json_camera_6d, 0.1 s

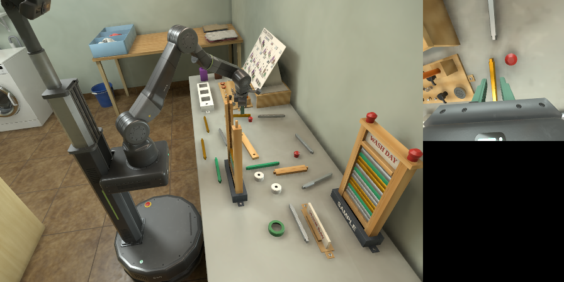R 180 -181 1427, 11 60 79, -7 80 -59, 28. Base. Camera 814, -9 -78 -62
{"arm": {"position": [0.180, -0.181, 1.427], "rotation": [0.991, -0.010, -0.133, -0.071, 0.803, -0.592], "gripper": 0.028}, "base": [0.000, 0.000, 0.000]}

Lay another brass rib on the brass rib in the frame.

{"arm": {"position": [0.182, -0.164, 1.450], "rotation": [0.991, -0.012, -0.135, -0.071, 0.804, -0.591], "gripper": 0.028}, "base": [0.000, 0.000, 0.000]}
